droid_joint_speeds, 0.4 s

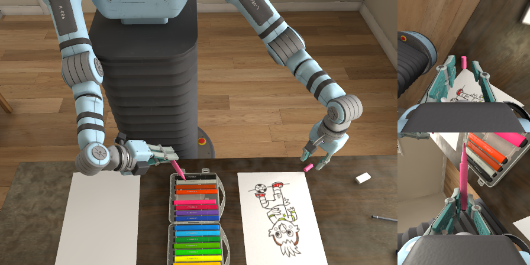R joints 46 -14 35 39 -99 -18, 397 68 99, -40 68 -61, 30 -53 -79, 11. L joints 28 41 55 35 -91 103, 386 507 48, 0 -1 -100, 82 57 0, 36. Torso joints 364. Camera 850 145 818, -60 1 -80, 2 100 0

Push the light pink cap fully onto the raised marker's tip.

[0.00, 0.00, 0.00, 0.00, 0.00, 0.00, 1.00, 0.02, 0.01, -0.04, 0.00, 0.01, -0.02, 0.70, 0.000]
